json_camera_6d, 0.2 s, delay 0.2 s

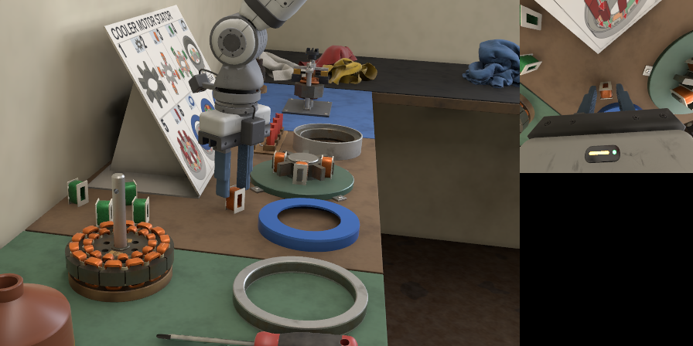R -41 19 934, -5 94 35, 64 -24 73, 36. Camera 382, 5 -94 -34
{"arm": {"position": [-0.041, 0.019, 0.934], "rotation": [-0.766, -0.262, 0.587, 0.641, -0.237, 0.730], "gripper": 0.036}}

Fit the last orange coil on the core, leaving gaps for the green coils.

{"arm": {"position": [-0.042, 0.027, 0.938], "rotation": [-0.763, -0.264, 0.590, 0.644, -0.236, 0.727], "gripper": 0.036}}
